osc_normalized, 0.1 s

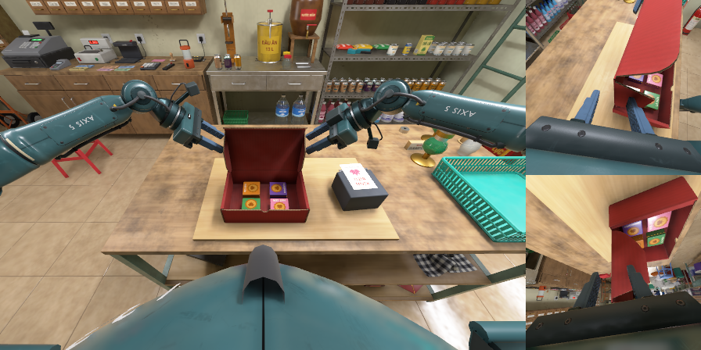R 540 -136 204, 22 66 -72, -97 19 -13, 48. L 544 127 204, 22 -67 -71, -97 -16 -15, 48. Base. Head 0 46. Camera 109 0 515, 69 0 -72, 0 -100 0

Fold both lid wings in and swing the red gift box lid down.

[0.013, 0.013, -0.012, 0.097, 0.071, 0.080, 0.12, 0.003, -0.016, -0.013, -0.099, 0.074, -0.066, 0.12, 0.000, 0.000, 0.000, 0.000, 0.000]
